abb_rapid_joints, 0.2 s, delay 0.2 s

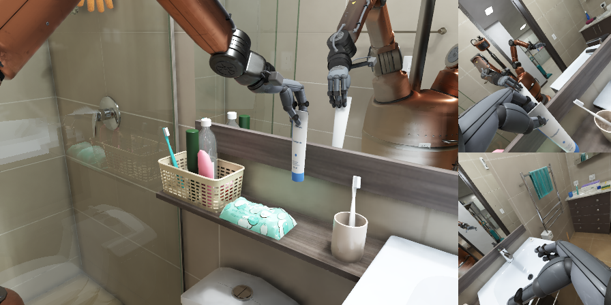R joints -1 19 -6 123 -57 -29 107, 533 -93 364, 29 90 -34, 90 -38 -22, 81, tips 13 -10 103, 18 89 104, 3 90 105, -11 90 102. L joints 24 27 -22 91 -79 -14 78, 531 554 297, 36 -1 -93, -78 -55 -29, 1, tips 13 -33 105, 17 -47 105, 4 -46 105, -11 -41 102. Torso joints 229. Camera 301 -182 474, 10 94 -32, 99 -10 0
T_ROB_R: MoveAbsJ [-0.5,19.2,-5.6,123.2,-56.5,-28.7,107.2], vmax, fine, tool0;
T_ROB_R: g_MoveTo 80.6;
T_ROB_R: Set_thumb [12.5,-10.3,103.3];
T_ROB_R: Set_index [17.8,89.0,104.3];
T_ROB_R: Set_middle [3.3,89.6,105.3];
T_ROB_R: Set_ring [-10.6,89.9,102.2];
T_ROB_L: MoveAbsJ [24.0,26.7,-22.2,91.3,-79.3,-13.9,77.7], vmax, fine, tool0;
T_ROB_L: g_MoveTo 1.3;
T_ROB_L: Set_thumb [12.9,-32.8,104.7];
T_ROB_L: Set_index [17.4,-47.3,105.2];
T_ROB_L: Set_middle [3.5,-46.0,104.8];
T_ROB_L: Set_ring [-10.8,-41.1,101.9];
Set_torso [229.5];

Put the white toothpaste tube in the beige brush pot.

T_ROB_R: MoveAbsJ [-0.5,19.2,-5.6,123.3,-56.6,-28.8,107.2], vmax, fine, tool0;
T_ROB_L: MoveAbsJ [16.7,35.9,-22.1,84.5,-70.6,-9.4,73.8], vmax, fine, tool0;
T_ROB_L: g_MoveTo 0.0;
T_ROB_L: Set_thumb [11.9,-45.8,99.7];
T_ROB_L: Set_index [17.0,-39.7,102.4];
T_ROB_L: Set_middle [3.7,-43.3,104.0];
T_ROB_L: Set_ring [-10.5,-39.9,101.4];
